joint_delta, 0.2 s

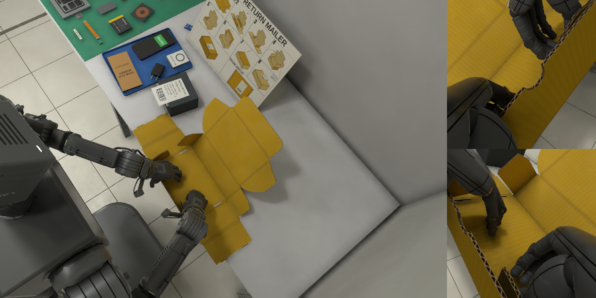R joints -13 13 -15 117 28 -68 -5, 358 -85 780, -16 23 -96, 88 47 -3, 12, tips 12 27 105, 17 52 105, 3 52 106, -10 52 102, -23 54 92. L joints 3 24 -53 117 -1 -69 41, 339 16 768, -7 -6 -100, -93 36 4, 77, tips 13 3 104, 18 -86 105, 4 -86 105, -11 -87 102, -24 -85 87. Torso joints 760. Base. Camera 199 -292 1934, 30 23 -93, 79 -60 11

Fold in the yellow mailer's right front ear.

R501500500499501500500501t501500500i500500500m500500500r500500500 L506497501486520496495499t500501500i500500501m500500502r500500500l500499500 B500500500
